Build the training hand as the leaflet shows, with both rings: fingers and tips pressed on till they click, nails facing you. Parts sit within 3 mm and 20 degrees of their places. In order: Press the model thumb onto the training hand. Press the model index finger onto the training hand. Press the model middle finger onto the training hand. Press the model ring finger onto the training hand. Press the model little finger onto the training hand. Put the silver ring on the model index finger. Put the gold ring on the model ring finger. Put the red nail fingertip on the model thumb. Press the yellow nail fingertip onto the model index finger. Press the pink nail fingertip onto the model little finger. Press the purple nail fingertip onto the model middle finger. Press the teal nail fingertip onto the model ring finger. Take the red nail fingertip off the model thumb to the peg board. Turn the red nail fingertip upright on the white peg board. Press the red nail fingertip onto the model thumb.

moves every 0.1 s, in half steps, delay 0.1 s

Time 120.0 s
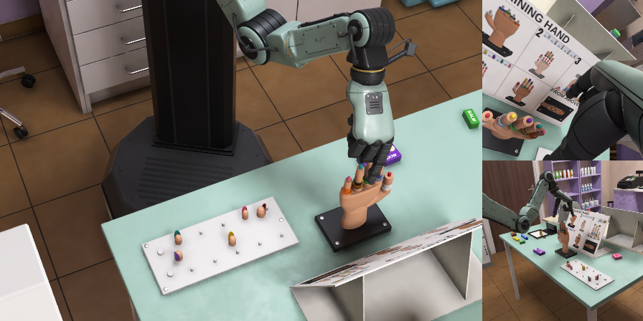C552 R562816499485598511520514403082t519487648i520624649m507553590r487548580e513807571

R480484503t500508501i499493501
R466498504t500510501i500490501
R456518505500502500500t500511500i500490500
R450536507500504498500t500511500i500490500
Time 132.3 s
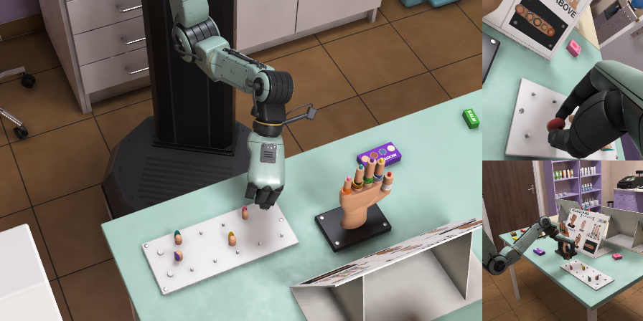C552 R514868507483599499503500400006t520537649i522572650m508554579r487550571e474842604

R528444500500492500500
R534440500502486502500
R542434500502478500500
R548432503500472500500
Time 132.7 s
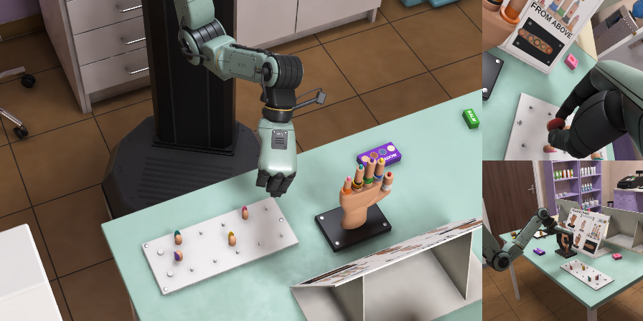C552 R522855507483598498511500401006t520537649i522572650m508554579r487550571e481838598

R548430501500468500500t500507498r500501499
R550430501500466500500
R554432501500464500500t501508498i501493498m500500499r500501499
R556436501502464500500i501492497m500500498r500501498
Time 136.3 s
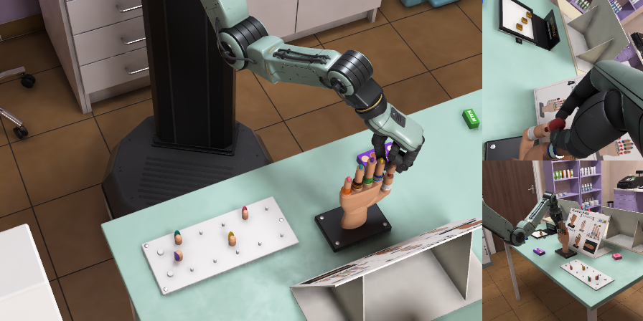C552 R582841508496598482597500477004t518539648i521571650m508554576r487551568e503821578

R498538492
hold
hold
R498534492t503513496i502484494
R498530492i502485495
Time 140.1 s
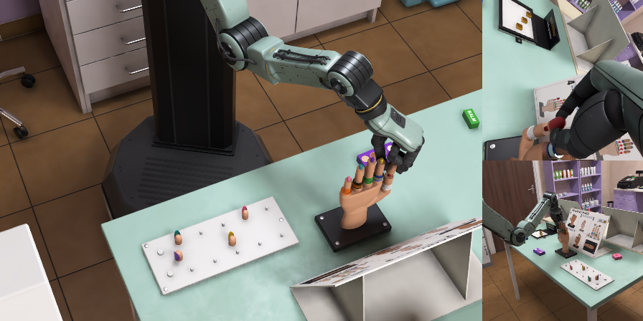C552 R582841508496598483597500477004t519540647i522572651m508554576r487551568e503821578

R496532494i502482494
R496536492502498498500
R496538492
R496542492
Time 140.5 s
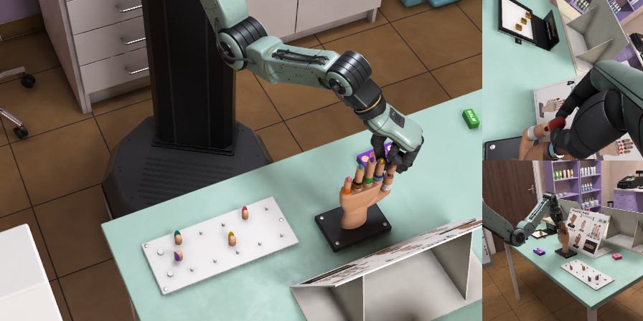C552 R582841508497598482597499477004t518540647i521572651m508554576r487551568e502821578

R499546490
R499550490
hold
hold
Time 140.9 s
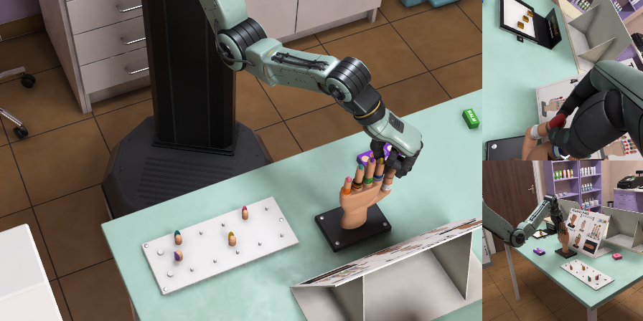C552 R582844508497598483597499477003t522540647i521573651m508554576r487551568e502822579

hold
hold
R496526494t500519494i504476490
R496528494t500521493i505474489
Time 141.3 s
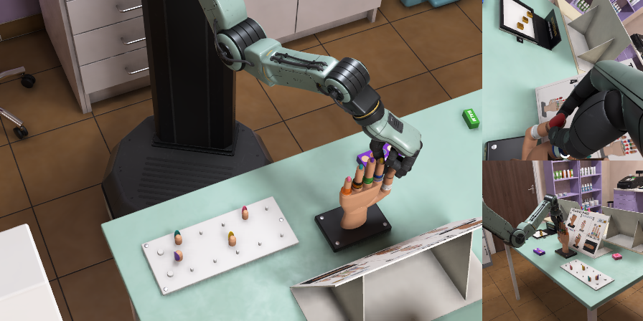C552 R582844508498598483597498477003t522541647i521573651m508554576r487551568e501822579

R496532494
R496536494
R496540496
R498544496502500502500
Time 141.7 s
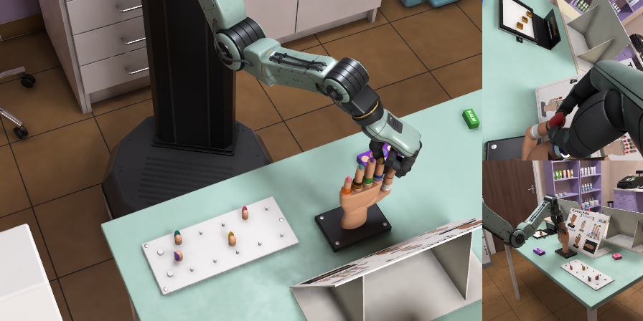C552 R582845508498598482597497477003t522542647i523573651m508554576r487551568e501822579

R498546494
R498548494
R498550494
R498548494
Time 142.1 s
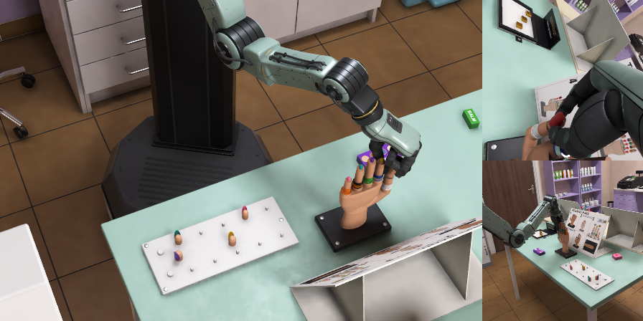C552 R582845508498598482597497477003t522542647i523573651m508554576r487551568e501822579

R498542494
R498538494
R498532494
R496528494
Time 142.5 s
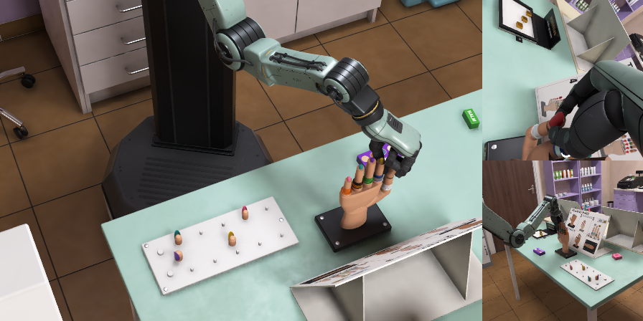C552 R582845508498598482597498477003t522541647i523573650m508554576r487551568e501822579

hold
R498526496
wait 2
R498522496
R498520496
hold
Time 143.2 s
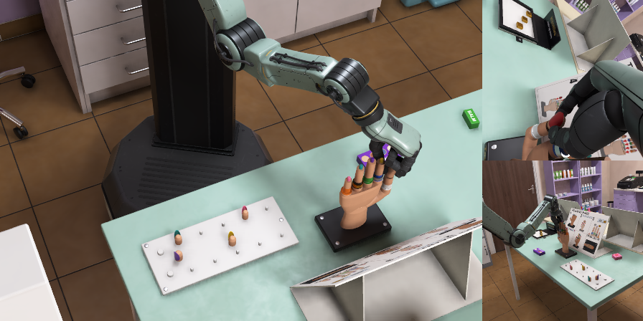C552 R582845508498598483597498477003t522541647i524573650m508554576r487551568e501822579

hold
R498522496502490502500
R498524496502478502500
R498524496500474502500
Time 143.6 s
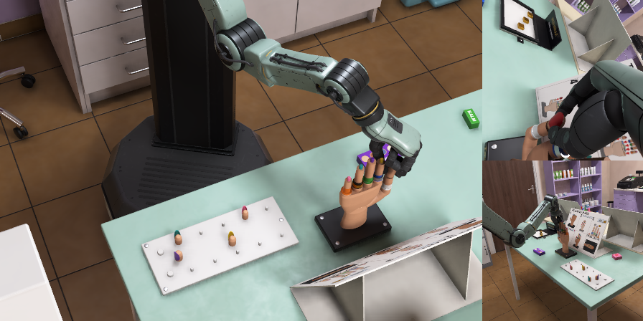C552 R582844508498599483598498480003t523541647i523573650m508554576r487551568e501822578

R498524496500474502500
R498524496502474500500
R498524494502474500500
R498526494502474502500
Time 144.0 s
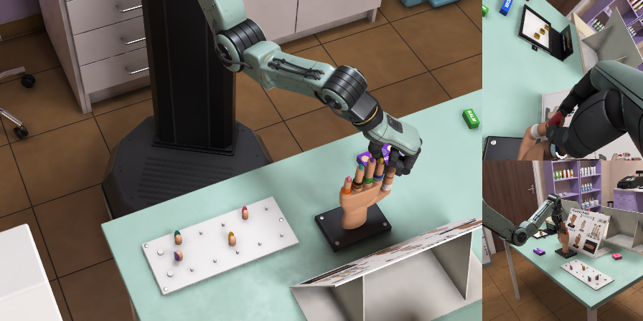C552 R582844508502598482600498498003t526541647i523573650m508554576r487551568e501820575

R498526496502476502500
R498530494504482500500
R498534494
R498538494
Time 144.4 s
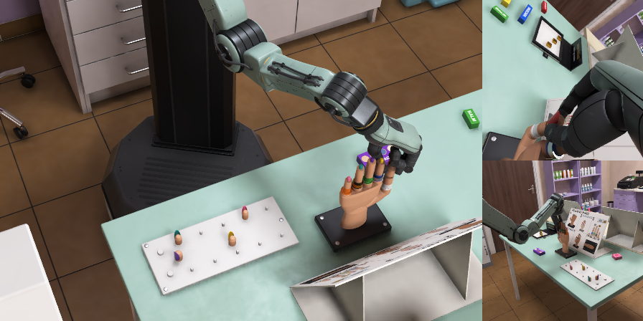C552 R582844508504598481599499512003t529541647i523572650m508554576r487551568e502818573

R498540494
hold
R498538494
R498534494
R498530494
R498528494
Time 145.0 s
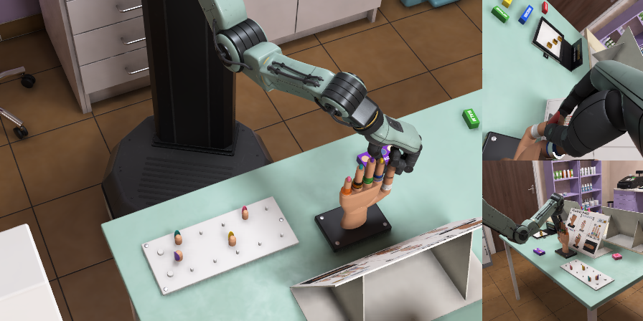C552 R582844508504598481599499512003t529541647i523572650m508554576r487551568e502818573

hold
hold
Rt496511497i501487496
Rt501500500i500499500
Rt500499500i500501500
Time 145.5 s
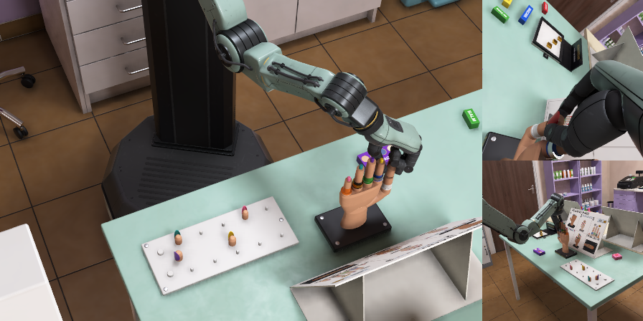C552 R582844508504598481599498512003t529541647i522572650m508554576r487551568e502818573

hold
Rt498498500i500501500
hold
Rt495494501i500505500m500500501r500500501
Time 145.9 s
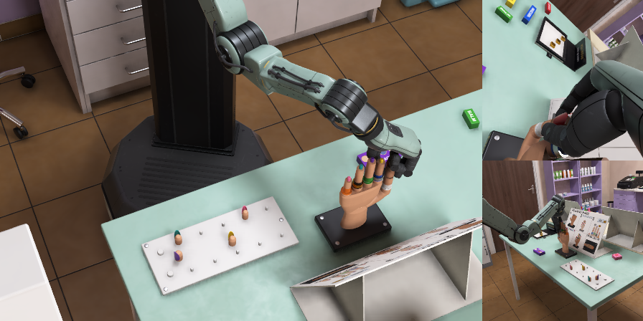C552 R582847508503599483599499514005t533540647i522574650m508554576r487551568e501818573

Rt490491502i499506500m500499506r500498505
Rt487488502i498505500m500500507r500499506
Rt485487502m500500507r500499506
Rt484487501m500500503r500499506
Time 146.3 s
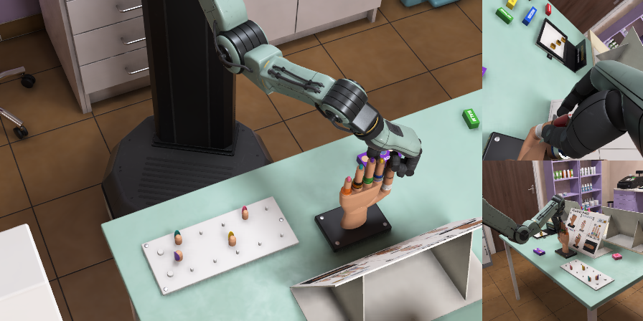C552 R583847509504599484599499514011t530537648i521580650m508553582r487550573e501818573

Rt482487501m500500503r500499505
Rt481487500m500500503r500499504
Rt479487500
R491504483t478487500m500500503
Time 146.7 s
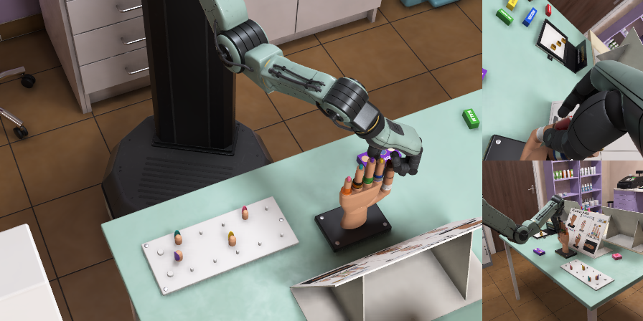C552 R583847510504599484599499514013t526534648i521580650m508553586r487549579e501818573

Rt478487500
Rt477486499m500500502
R491494479t487494501i500499500m500500502
R491480479t486494500
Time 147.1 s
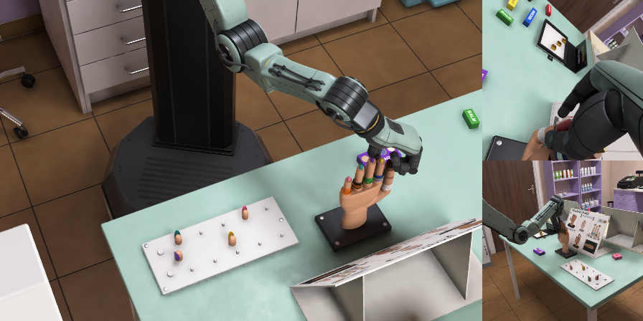C552 R583847510504599484599499513014t524534648i520580650m508553588r487549579e501818574

R489460481t485494500
R489446489498500500500t483492500
R484434491498504500500t482490500
R480430493500510502500t483489500
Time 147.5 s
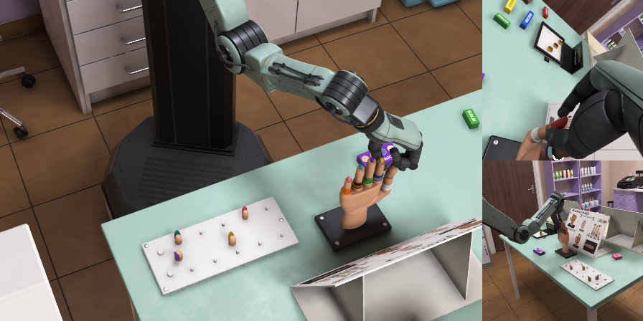C552 R582839510504599484599498512010t522537648i521579650m508553590r487549579e502817572

R474426491502520502500t483489500
R470430490502528500500
R466442494504532500500t495499500
R456452494504534502500t499500500
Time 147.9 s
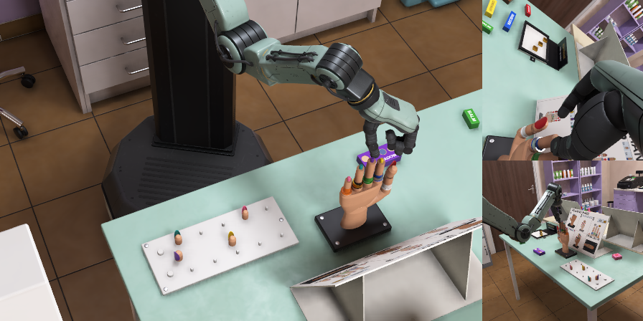C552 R577826509502599485600498497018t512529649i521579650m508553590r487549579e502816571

R450466495504536502500t510505500
R446478495504536500500t511506500
R442490491504534500500
R441500489504534500500
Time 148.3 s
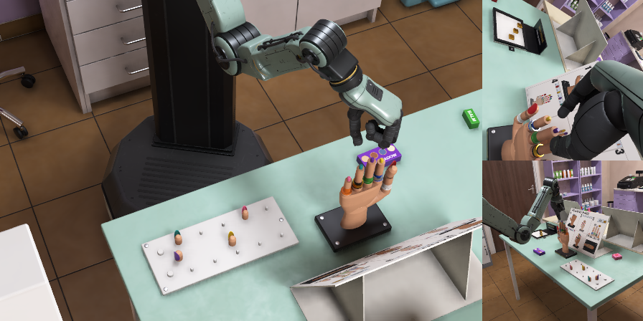C552 R566818508498599488595498470016t516531649i521579650m508553590r487549579e499818571

R441510489504534500500
R441516487504536500500
R441520487502536500500
R445524489502534500500
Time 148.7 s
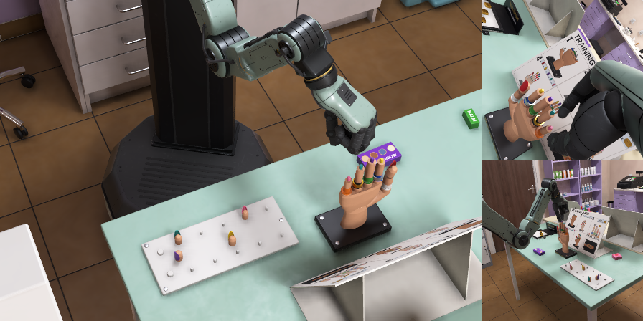C552 R551820505496600492582499443014t519533649i521579650m508553590r487549579e492824575

R447526487502534500500
R449530487502536500500
R449532487502536500500
R451532487502534500500
